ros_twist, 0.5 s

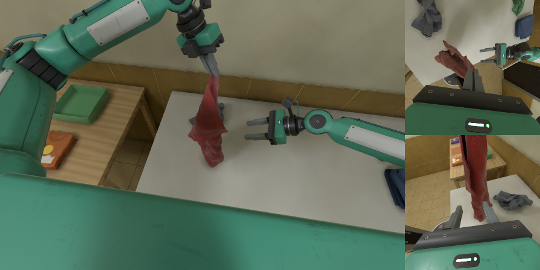R 503 -104 1163, 10 85 -52, 99 -12 1, 50. L 555 41 1357, -5 -43 -90, -43 -81 41, 3. Base. Head 9 57. Camera 125 9 1691, 53 8 -84, 15 -99 0

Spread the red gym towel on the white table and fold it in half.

right_twist: {linear: {x: 0.011, y: 0.079, z: -0.039}, angular: {x: 0.00, y: 0.00, z: 0.00}}
right_gripper: {position: 0.050}
left_twist: {linear: {x: 0.000, y: 0.002, z: 0.000}, angular: {x: 0.00, y: 0.00, z: 0.00}}
left_gripper: {position: 0.004}
cmd_vel: {linear: {x: 0.000, y: 0.000}, angular: {z: 0.000}}
head: {pan: 0.00, tilt: 0.00}
